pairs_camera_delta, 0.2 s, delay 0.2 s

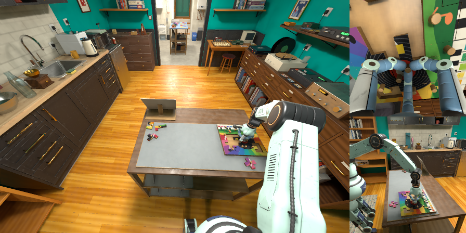R 496 163 863, 0 70 72, 69 -52 51, 8, tips 0 -12 132, 11 6 132, -10 6 133. Base. Camera 1563, 0 -70 -72

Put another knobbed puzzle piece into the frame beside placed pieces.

position x=+0 y=+0 z=+0 grip=+20 thumb thumb_x=+0 thumb_y=-10 thumb_z=+0 index index_x=+8 index_y=+5 index_z=-1 middle middle_x=-9 middle_y=+4 middle_z=-1 | base forward=+0 left=+0 turn_left=+0.0
